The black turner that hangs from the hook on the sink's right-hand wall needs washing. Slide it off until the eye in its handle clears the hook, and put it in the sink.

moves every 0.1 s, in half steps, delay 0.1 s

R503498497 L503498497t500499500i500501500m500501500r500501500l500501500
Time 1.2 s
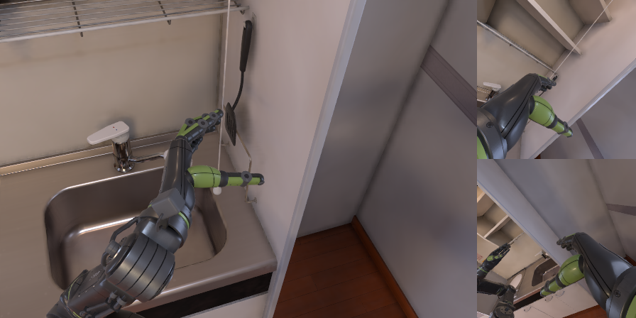C548 R616644331404524515514493599096t515488623i521606624m504606625r487607622l472604602e680708292 L509630369582515555552518417096t515512623i521394624m504394625r487393622l472396602e452697333

L494504508t500489501i500512501m500512500r500512500l500509505
L481514523498502499500t500488501i500514501r500512500l500508504
L465524541497506497500t500486501i500513500m500512500r500512500
L451534558495506496500t500487500i500511500m500512500r500512500l501511503
L443540567497506495500t500495500i500505500m500510500r500510500l500506502
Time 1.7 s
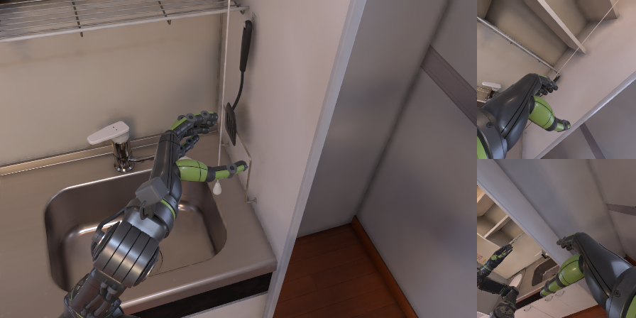C548 R617644331404524515514493599096t515488623i521606624m504606625r487607622l472604602e680708292 L501636378584515552550515415069t515495625i521412625m504410625r488410622l473409609e455707333

L441542571497506495500t500495500i500504500m500505500r500505500l500505501
L441544573495508496500t500496500i500502500m500500499r500502500l499500499
L441544571495508496500t500485499i500508500m500502500r500501500l499499499
L440544572495506496500t500496500i500503500l499497498
L440542572495506496500t500503500i500499500l499497498
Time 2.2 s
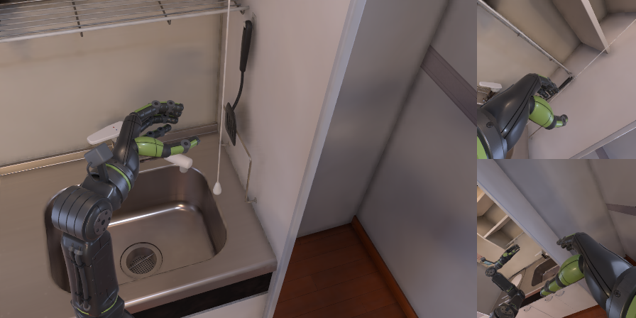C548 R616644331404524515514493599096t515488623i521606624m504606625r487607622l472604602e680708292 L485649398589513544544510410050t515483624i521420625m504416625r488416622l473418611e461718332

L441542571497506495500l499496498
L441542571497506495500l499496498
L445542574495506496500l499496498
L450542581495506496500
L468538585495506493500
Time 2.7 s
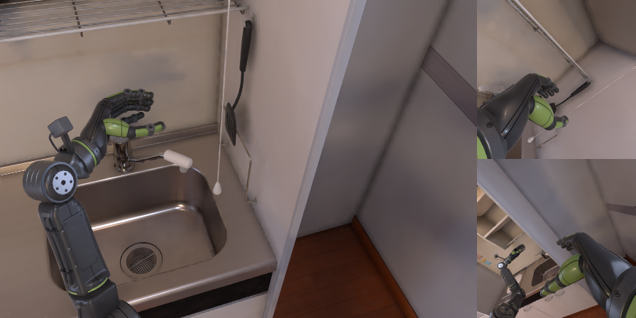C548 R616644331404524515514493599096t515488623i521606624m504606625r487607622l472604602e680708292 L469661419592510537537504407058t515490624i521417625m504417625r488416622l473417611e461715335

L491532592496506492500
L521522590499504492500l499497498
L550510584501502490500l499497498
L573500572502500491500l499497498
L585490558502500491500l499496498
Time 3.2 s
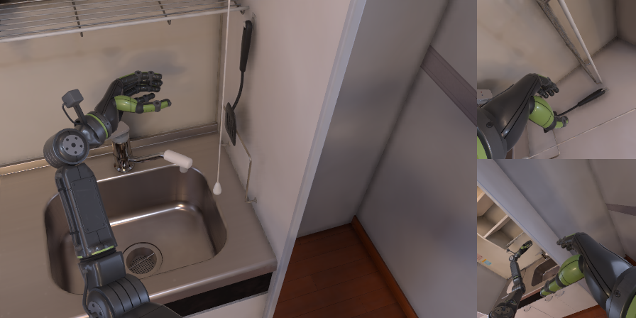C548 R616644332404524515514493599096t515488623i521606624m504606625r487607622l472604602e680708292 L477667443594503533533500405058t515490624i521417625m504417625r488416622l473418611e465709345

L589486549502498491500l499496498e527500530
L587484542502498494500l499496498e530500530
L574486533502500494500e531502529
L556486523
L532490511
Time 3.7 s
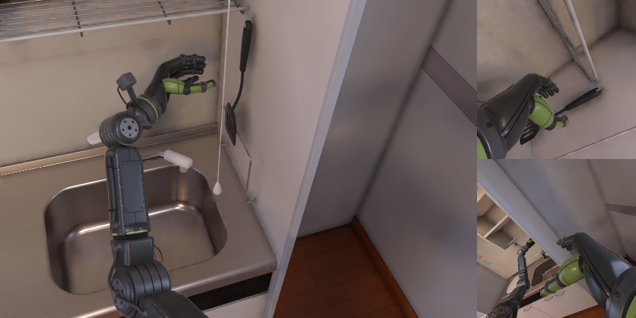C548 R617644332404524515514493599096t515488623i521606624m504606625r487607622l472604602e680708292 L496665454595497533533500405058t515490624i521417625m504417625r488416622l473417611e471709352

L513492500501498498500
L503496497
hold
hold
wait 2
L502494494
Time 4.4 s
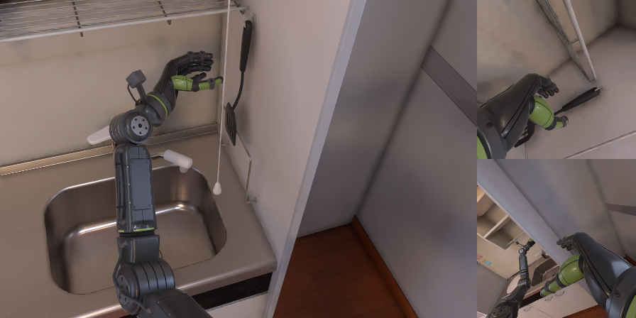C548 R616644332404524515514493599096t515488623i521606624m504606625r487607622l472604602e680708292 L499664455594497533533500406058t515490624i521417625m504417625r488416622l473417611e473709353

hold
L502494494
L501496496
hold
L503496497t500495500i500505500m500505500r500505500l499496498
L512498502l499497498
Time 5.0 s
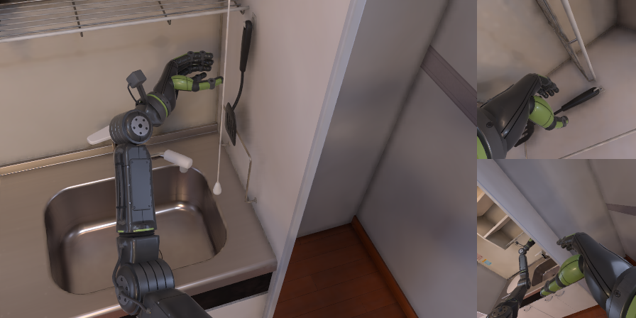C548 R616644332404524515514493599096t515488623i521606624m504606625r487607622l472604602e680708292 L499664455594496533534500406056t515489624i521418625m504418625r488417622l473417611e473709353

L524500509t500495500i500505500m500505500r500505500l499497498
L533504517t500496500i500505500m500505500r500505500l499497498
L539504519t500496500i500505500m500505500r500505500l499496498
L536502517t500496500i500505500m500505500r500505500l499496498
L529498512t500496500i500505500m500505500r500505500l499492498
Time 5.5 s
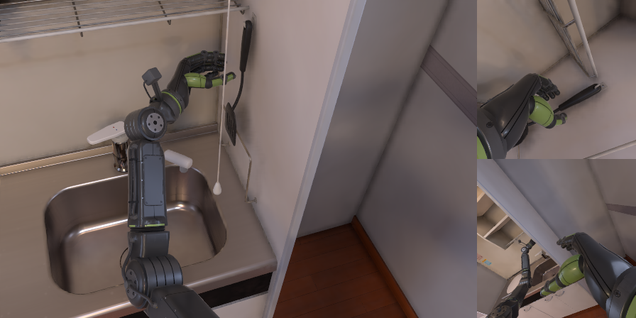C548 R617644332404524515514493599096t515488623i521606624m504606625r487607622l472604602e680708292 L506665459594496533533500406041t515482624i521426625m504426625r488425622l473418611e477709356

L528498508t500496500i500505500m500505500r500505500
L526496506t500496500i500505500m500505500r500505500
L525496505500502500500t500496500i500505500m500505500r500505500
L520496504t500496500i500505500m500505500r500505500
Lt500496500i500505500m500505500r500505500
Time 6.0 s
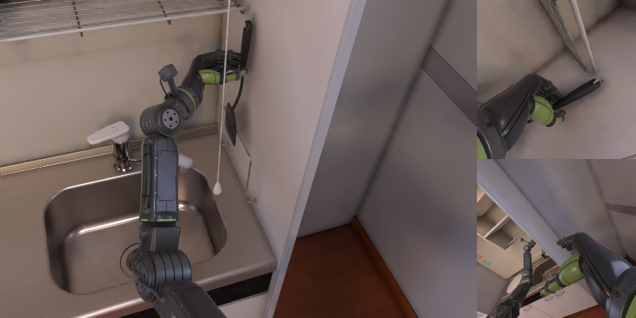C548 R616644332404524515514493599096t515488623i521606624m504606625r487607622l472604602e680708292 L513665462595497532532500405026t516476624i521434626m504435625r488433622l472410609e481709359

L504498498t499496500i500505500m500505500r500505500
Lt499496500i500506500m500505500r500505500
Lt500496500i500506500m500505500r500505500
Lt500498500i500502500m500505500r500505500
Lt500500499m500506500r500505500
